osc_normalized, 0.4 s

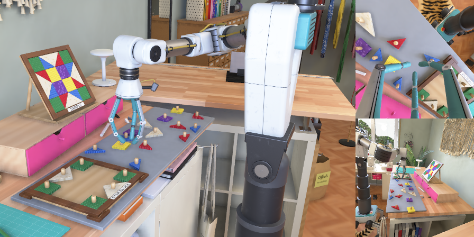R 473 -148 75, 0 1 -100, -24 97 1, 26, tips 0 -20 200, 17 10 200, -17 10 200. Base. Camera -98 801 572, 37 -86 -36, -91 -41 4

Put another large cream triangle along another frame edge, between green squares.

[0.187, -0.558, -0.002, 0.002, 0.000, -0.215, 0.70, 0.000, 0.000, 0.000, 0.000, 0.000, 0.000, 0.000, 0.000, 0.000, 0.000, 0.000, 0.000]
